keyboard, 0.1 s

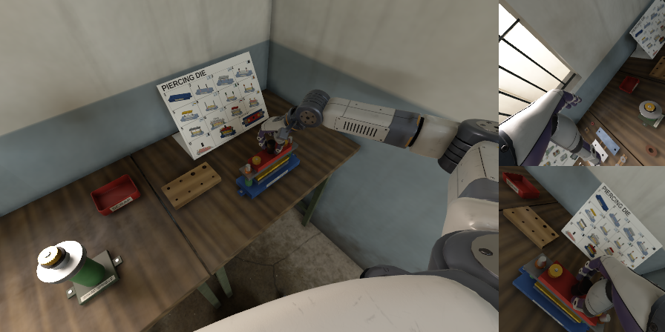R 72 521 508, 1 100 0, -76 1 65, 31, tips 15 24 124, 24 70 125, 6 70 125, -10 40 64, -22 39 56. L -590 138 33, 0 100 0, 35 0 -94, 96, tips 15 12 123, 21 -106 124, 4 -106 125, -13 -107 122, -28 -104 102. Base. Head -20 51. Camera 1517, 0 77 63, 100 0 0

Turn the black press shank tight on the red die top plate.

R> q9 ring 0 0 2
